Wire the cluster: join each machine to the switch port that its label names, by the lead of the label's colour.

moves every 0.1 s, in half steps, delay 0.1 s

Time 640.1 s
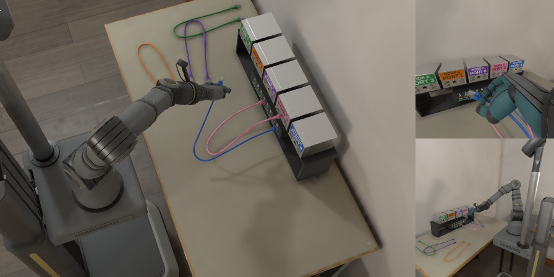C563 R513836459530570565591498460000t515532591i516547592m506537553e447760379

R577500384506546495500e494502481
R567500380505544493500e491502478
R560500378505544493500
R557502375505544493500
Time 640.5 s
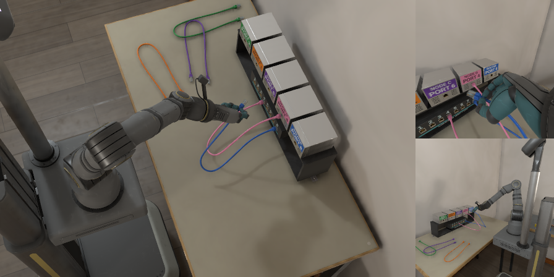C563 R526836438549566557577497436000t515532591i516547592m506537553e446761376

R564504379503544492500
R572510391505544490500e535522477
R581534423505538490500e582552473
R585564454505532490500e612576476
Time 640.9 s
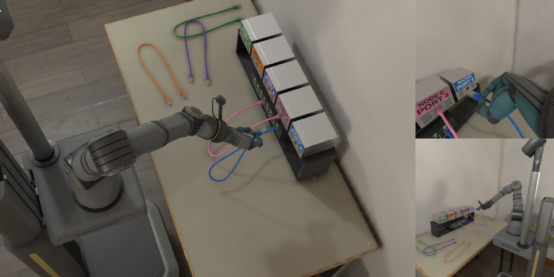C563 R539837419566561544558496419000t515532591i516547592m506537553e451764372

R575574485503518492500e606580487
R559564501503504492500
R542542508503496492500
R535530509503494492500
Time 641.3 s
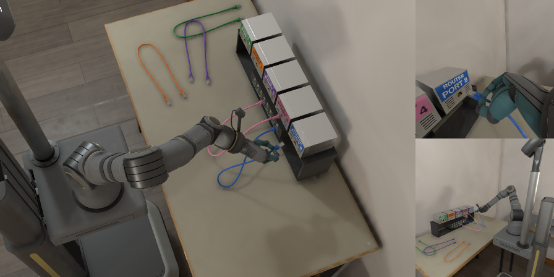C563 R550848417571557541552495415000t515532591i516547592m506537553e466776370

R526522509503494495500
R519518507
R511508504502498499500
hold
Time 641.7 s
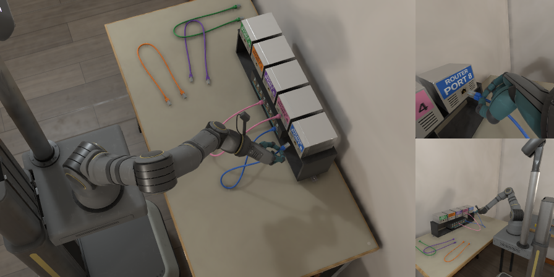C563 R554852418571555544555495416000t515532591i516547592m506537553e470781370

hold
hold
R508498503497498503500
R515498505495498507500
R517496507
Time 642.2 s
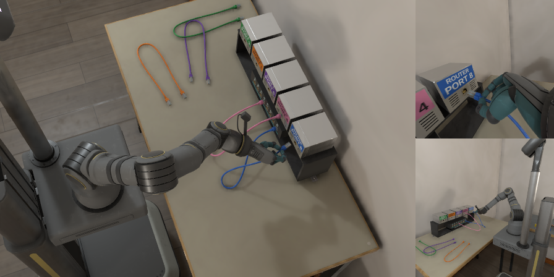C563 R555852419571556543555495417000t515532591i516547592m506537553e470781370

R514498507
R512498505
R511500504
hold
